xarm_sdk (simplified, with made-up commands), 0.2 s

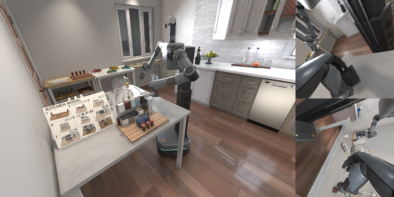R 398 -388 988, 62 18 -77, -29 96 0, 44, tips 17 16 124, 26 77 125, 6 77 125, -13 40 67. L 249 174 982, 10 -2 -99, 24 97 0, 53, tips 16 -8 124, 26 -77 125, 6 -78 124, -14 -42 56. Base. Camera 372 1336 1524, -3 -89 -45, -100 6 -5
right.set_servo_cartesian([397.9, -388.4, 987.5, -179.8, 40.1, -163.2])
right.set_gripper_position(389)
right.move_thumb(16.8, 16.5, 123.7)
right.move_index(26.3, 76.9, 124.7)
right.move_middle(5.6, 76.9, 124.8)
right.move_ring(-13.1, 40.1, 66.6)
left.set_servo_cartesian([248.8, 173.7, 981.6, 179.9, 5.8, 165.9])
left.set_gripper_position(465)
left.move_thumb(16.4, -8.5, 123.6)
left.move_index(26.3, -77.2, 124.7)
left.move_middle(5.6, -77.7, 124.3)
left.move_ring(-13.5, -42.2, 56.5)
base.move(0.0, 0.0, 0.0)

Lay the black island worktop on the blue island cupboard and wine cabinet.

right.set_servo_cartesian([398.1, -388.5, 987.3, -179.7, 40.0, -163.2])
right.set_gripper_position(390)
right.move_thumb(17.0, 16.5, 123.7)
right.move_index(26.0, 76.8, 124.7)
right.move_middle(5.6, 77.0, 124.8)
right.move_ring(-13.1, 40.0, 66.4)
left.set_servo_cartesian([228.6, 215.6, 957.5, 179.5, 5.3, 171.4])
left.set_gripper_position(333)
left.move_thumb(18.3, -30.9, 121.4)
left.move_index(25.3, -66.4, 122.9)
left.move_middle(5.6, -68.9, 122.3)
left.move_ring(-13.3, -41.4, 56.9)
base.move(-0.2, 0.0, 0.0)
